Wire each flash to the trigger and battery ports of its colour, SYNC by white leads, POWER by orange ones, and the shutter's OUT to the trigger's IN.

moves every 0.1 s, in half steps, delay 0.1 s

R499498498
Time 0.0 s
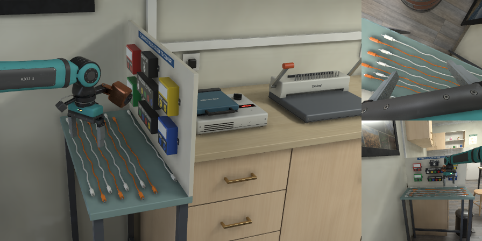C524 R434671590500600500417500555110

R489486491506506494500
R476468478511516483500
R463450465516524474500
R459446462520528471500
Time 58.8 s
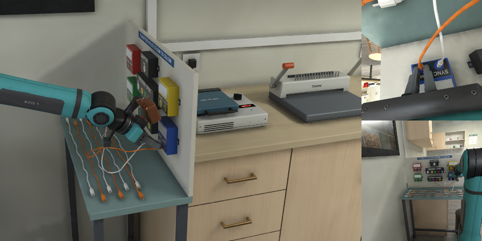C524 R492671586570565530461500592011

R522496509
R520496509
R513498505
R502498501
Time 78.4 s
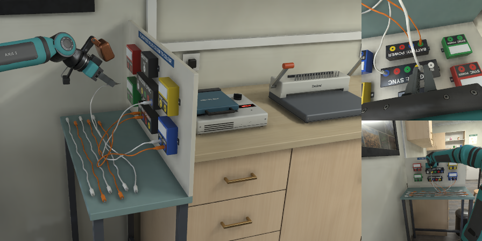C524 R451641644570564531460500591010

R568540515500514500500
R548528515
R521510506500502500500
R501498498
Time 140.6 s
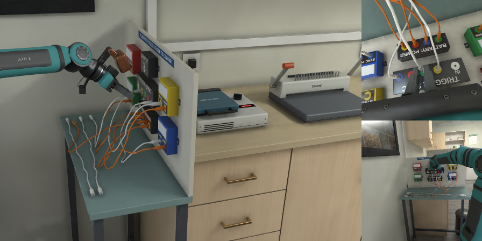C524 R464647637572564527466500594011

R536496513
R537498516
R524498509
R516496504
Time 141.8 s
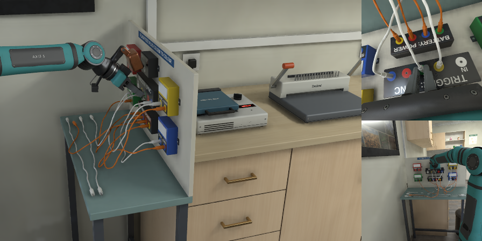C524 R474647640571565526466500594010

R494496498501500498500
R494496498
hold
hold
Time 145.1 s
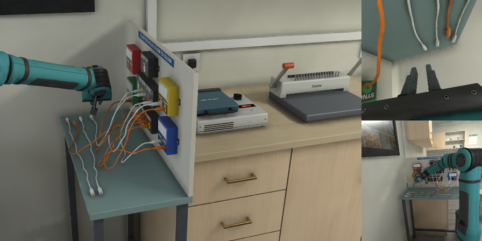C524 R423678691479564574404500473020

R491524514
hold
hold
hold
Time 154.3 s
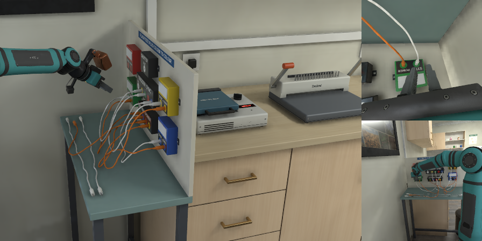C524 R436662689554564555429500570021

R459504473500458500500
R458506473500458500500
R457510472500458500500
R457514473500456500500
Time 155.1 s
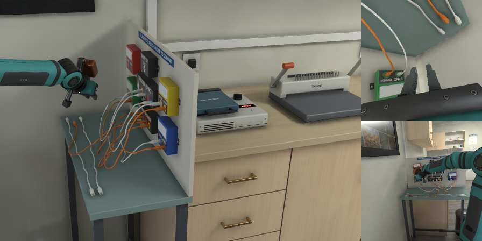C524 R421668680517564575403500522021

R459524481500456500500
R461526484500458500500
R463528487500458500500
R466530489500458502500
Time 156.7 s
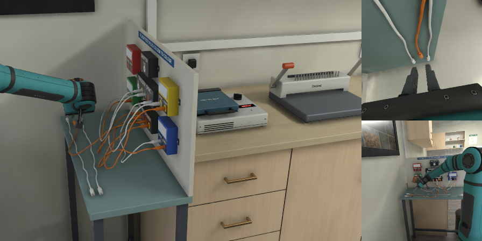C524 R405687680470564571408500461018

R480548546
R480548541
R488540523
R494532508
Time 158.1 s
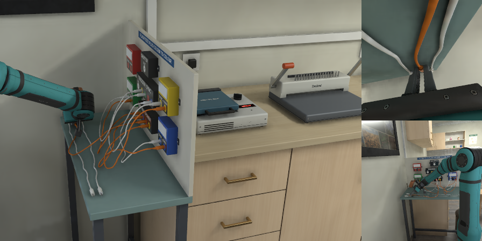C524 R402699688469564570408500460010

R512440468
R521432448
R521446446
R513468466
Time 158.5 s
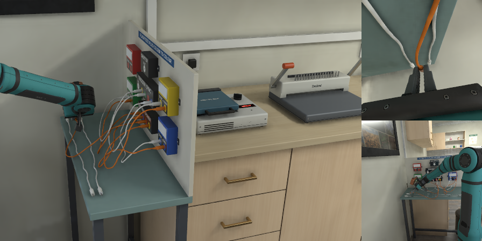C524 R405688682469564571408500460010

R505490489
R500498500498500499500
R498498499
hold
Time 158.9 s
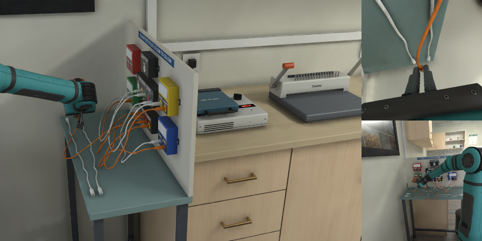C524 R406686679469564570408500460010

hold
R513468501500516500500
R526436505500530500500
R535414505502540501500
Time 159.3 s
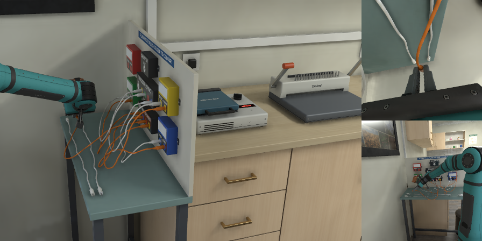C524 R406685679471565571407500462010

R536416506503542499500
R536418505501542498500
R534420502500542498500
R530424502500542500500
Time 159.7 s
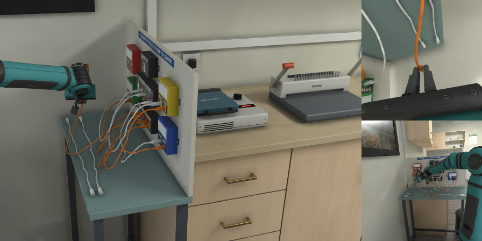C524 R414668681493565576400500491010

R528426499502542500500
R528430500502542500500
R528432500500542498500
R526436498500542498500
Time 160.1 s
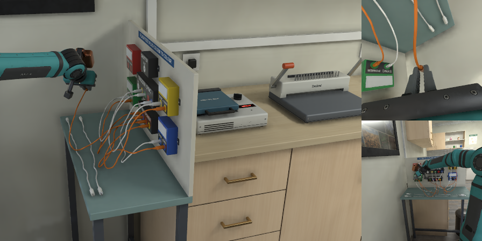C524 R420655681514564575402499519010

R526440498500542500500
R524444497500542500500
R525448497500542500500
R523452498500542500500
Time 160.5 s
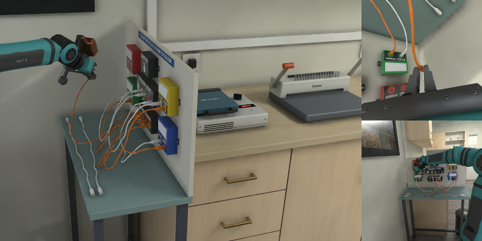C524 R425644681534565568410500544010

R526454497502542499500
R524460497502542499500
R524464495502542499500
R525470495499542498500
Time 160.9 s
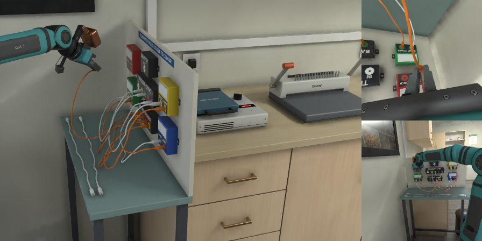C524 R429636681551565557426499567010

R526476498499542499500
R525484499500542500500
R526488500501542498500
R535500502500540500500
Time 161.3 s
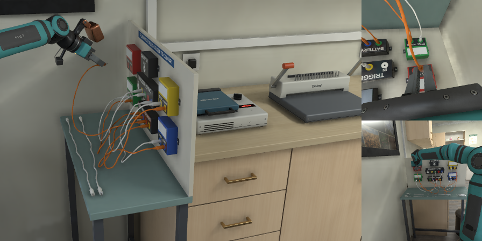C524 R434632681564565541446499584010

R544514507500538500500
R557528515500526500500
R562534518
R546524513
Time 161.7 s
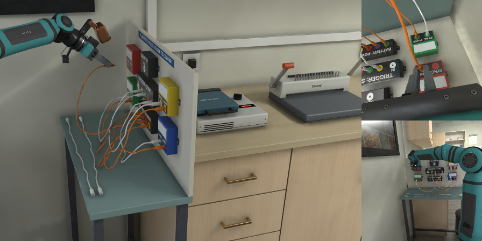C524 R443636683571565527465500594010

hold
hold
hold
hold
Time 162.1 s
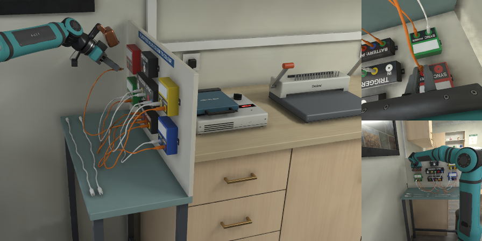C524 R448638684572564526466500594010

hold
R519498505
R537496509
R541498511
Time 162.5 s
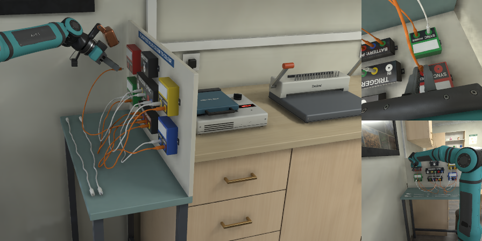C524 R450638685572564527466500594010

R526498505
R514496503
R512496502
R519498507
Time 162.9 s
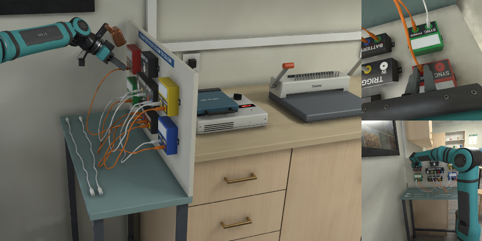C524 R455638687572564526466500594010

R524498509
R521500508
hold
R502498501
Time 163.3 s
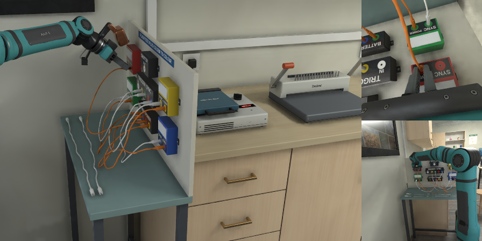C524 R457638687571565526466500594010

R494498498
R492498497
hold
R495498496500500500500
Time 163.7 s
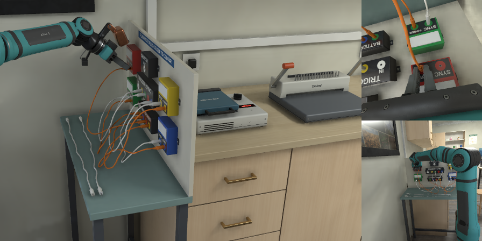C524 R457638687572564526466500594010

hold
hold
R497498497499500502511
R499498497
hold
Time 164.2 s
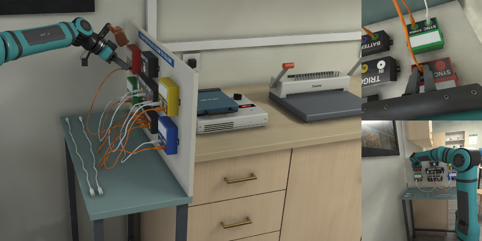C524 R457638687572564526466500594021

R495494496
R474474489
R452454474500502500500
R436458447500512500500
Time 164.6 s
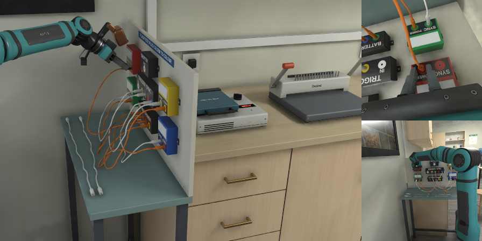C524 R454636687572565526466500594021

R435478421500524500500
R439502406500534500500
R444514399500536500500
R446522394500538500500
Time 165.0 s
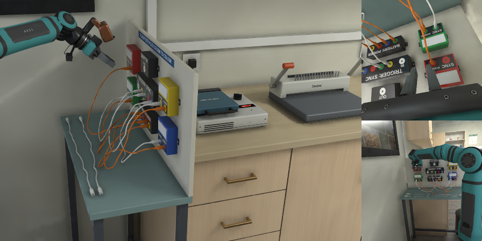C524 R442632672575564515481500598021

R449524390500540500500
R453528391498540500500
R456530390498540502500
R461534389498542502500
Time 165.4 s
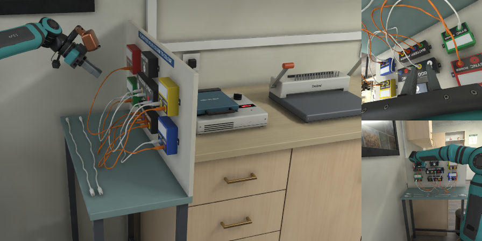C524 R434636654577564498503499600021

R464536389500542500500
R469540390500542500500
R471544390498542500500
R475546388499542502500
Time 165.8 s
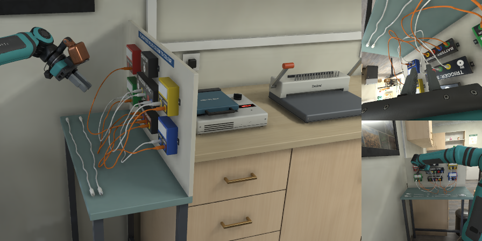C524 R426644631573564476532499595021

R478548389499542503500
R483548389498542501500
R489552390498544501500
R496554392500544500500
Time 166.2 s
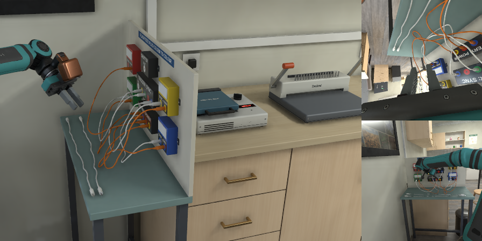C524 R423654611564564458556500583021

R502556393500544500500
R508558397500542500500
R516560398499542501500
R528562404499542501500
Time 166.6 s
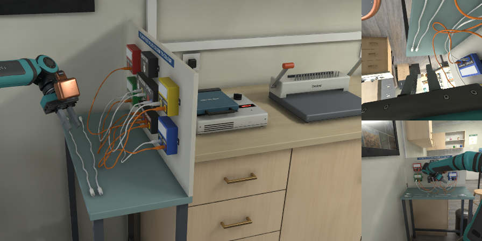C524 R423663594552564444574499567021

R544562412499542502500
R565560431500538500500
R580556448500532500500
R581560461498524499500
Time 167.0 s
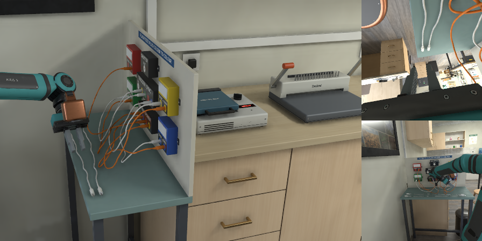C524 R433676576533565431590500543021

R568560465498516499500
R542544476
hold
R503502497
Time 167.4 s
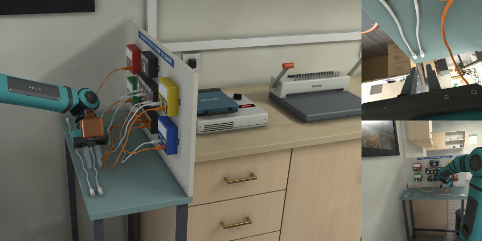C524 R444686571526564428594501534021

hold
hold
hold
R508518477500500500497
R516538457
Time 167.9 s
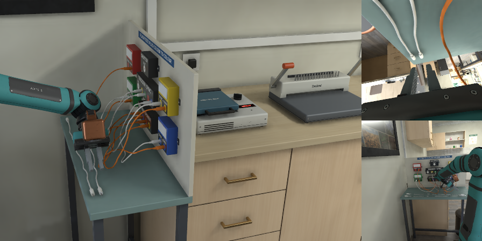C524 R445686571526564428594500535021

R517550449
R514548456
R512540474
R508532490
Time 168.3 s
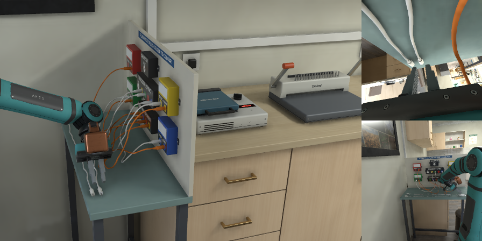C524 R448695562526564428594501534018

R504518500
R500508500
hold
hold
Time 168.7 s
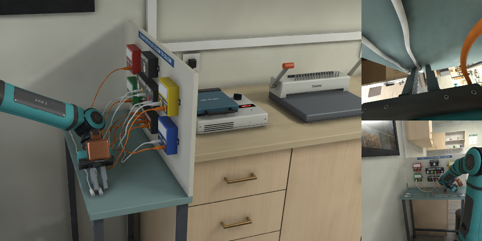C524 R449699562526564428594500534018

R498500499502500501482
hold
hold
hold
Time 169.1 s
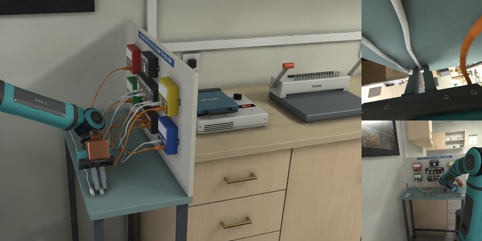C524 R449699562526564428594500535010

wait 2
R498468499
R496434500
R485402507500494500500
R473394516500484500500
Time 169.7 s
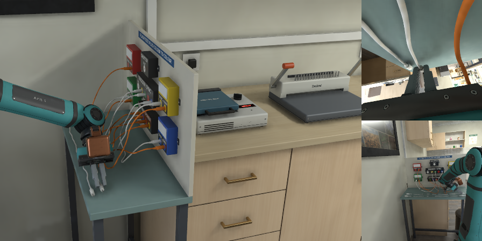C524 R449694562526565428594500535010

R455398528501472498500
R445410538501464498500
R442418543500460500500
R447424546500458500500
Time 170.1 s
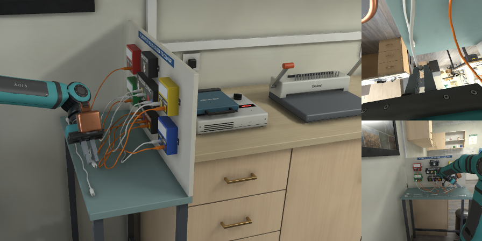C524 R440673568540564435586500552010

R455430547500458500500
R463434550500458500500
R474438551500458500500
R480442554500458500500
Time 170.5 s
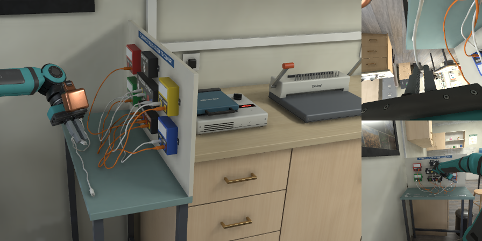C524 R432660577556564447569500573010

R488448556502458499500
R496452558502458499500
R505456559502456499500
R513460559500456500500
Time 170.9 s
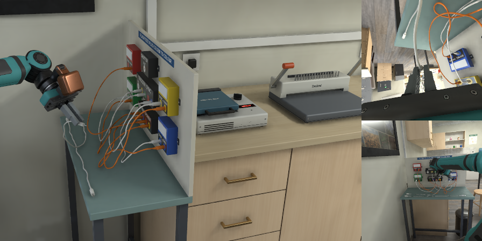C524 R431650588568564464546500589010

R519464559500458500500
R526468561500458500500
R534474563502458499500
R542478562502456500500
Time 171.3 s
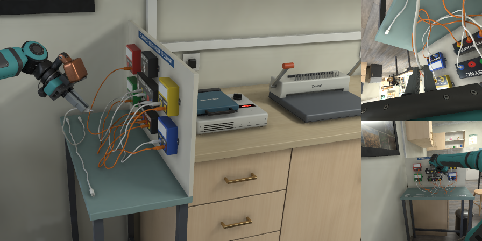C524 R434644599575564484520501598010

R551484562502458500500
R557488565502458500500
R566492566502458498500
R572498565502458498500
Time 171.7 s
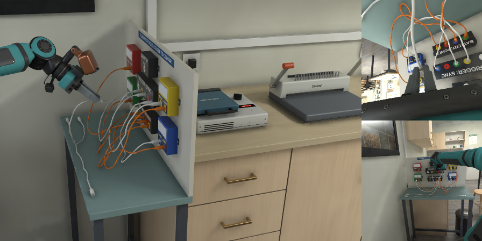C524 R444641612576565505493500600010

R578508563500460498500
R583518560500464500500
R585530548500476500500
R579534535
